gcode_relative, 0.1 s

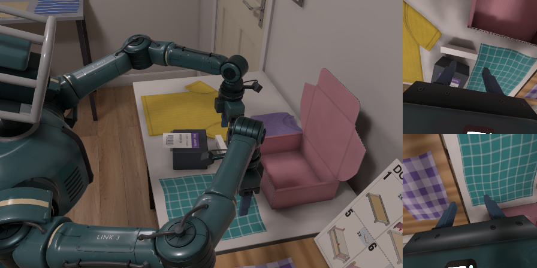R 509 -119 135, -1 -1 -100, 0 100 -1, 63. L 563 152 141, -1 0 -100, 0 -100 0, 60. Base. Camera 249 -710 830, 20 76 -61, 97 -23 3

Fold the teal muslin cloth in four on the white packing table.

T1 G91 G1 X12.9 Y4.6 Z-8.1 A0.0 B0.0 C0.0 S52.7
T2 G91 G1 X4.5 Y-11.5 Z-9.6 A0.0 B0.0 C0.0 S49.8
